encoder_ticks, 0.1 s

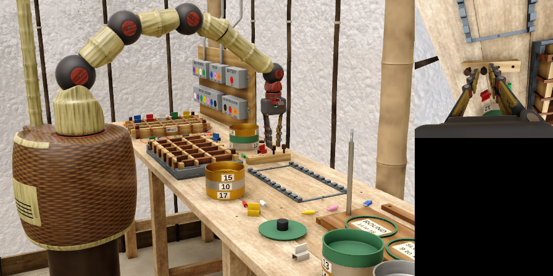R joints 20 50 23 53 0 52 -80, 750 -255 80, 1 0 -100, -87 49 -1, 25. Torso joints 302. Base. Camera -814 -1468 605, 68 69 -25, 71 -71 -3
2271,2622,2314,2652,2048,2642,1138,25,302,0,0,2048

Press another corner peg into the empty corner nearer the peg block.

2271,2626,2317,2652,2048,2634,1138,10,302,0,0,2048
